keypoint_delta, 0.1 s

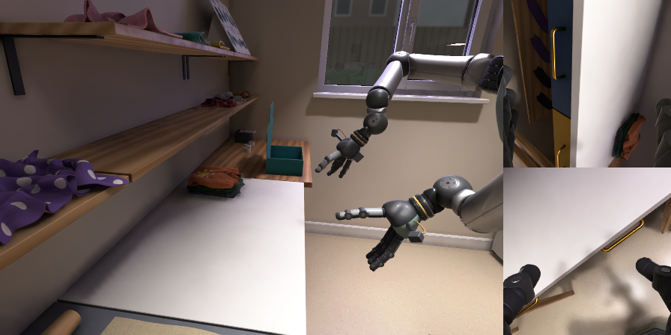R 277 351 1018, -62 78 11, 58 37 73, 90, tips 0 -54 145, 23 103 129, 0 53 147, -23 103 129. L 277 400 645, -78 61 13, -60 -79 11, 126, tips 0 76 145, 23 -74 147, 0 -74 147, -23 -74 147. Base. Camera 1268, 1 32 95, 100 -2 0

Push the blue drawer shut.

R507496500491495483518509514t500487500i500500500m500511500r500500500 L499496498501503501504501502t500500500i500500500r500500500 B500500500
